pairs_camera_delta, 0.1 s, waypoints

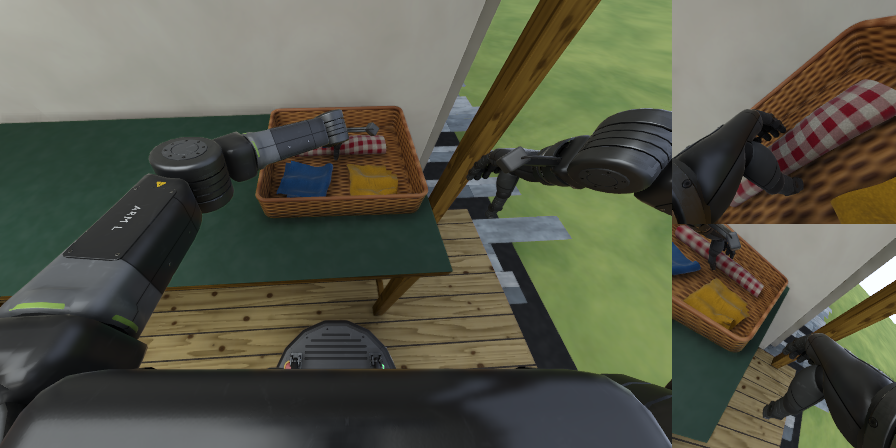R 311 -66 476, 0 53 85, -1 -85 53, 87, tips 15 -4 125, 21 98 126, 4 98 126, -12 98 122, -28 98 106. L -1 -262 738, -1 30 95, 4 95 -30, 77, tips 15 -1 124, 21 -92 125, 4 -93 126, -13 -93 122, -27 -91 108. Base. Head 0 54. Camera 1331, 0 -52 -85

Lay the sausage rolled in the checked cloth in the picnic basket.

R: position x=+0 y=+0 z=+0 rotation rx=+0.0 ry=+0.1 rz=+0.0 grip=-1 thumb thumb_x=+0 thumb_y=+0 thumb_z=+0 index index_x=+0 index_y=+0 index_z=+0 middle middle_x=+0 middle_y=+0 middle_z=+0 ring ring_x=+0 ring_y=+0 ring_z=+0 little little_x=+0 little_y=+0 little_z=+0 | L: position x=-8 y=-36 z=-85 grip=+1 thumb thumb_x=+0 thumb_y=+0 thumb_z=+0 index index_x=+0 index_y=-1 index_z=+0 middle middle_x=+0 middle_y=+0 middle_z=+0 ring ring_x=+0 ring_y=+0 ring_z=+0 little little_x=-1 little_y=-3 little_z=-1 | base forward=+0 left=+0 turn_left=+0.0 | head pan=+0.2 tilt=-0.7
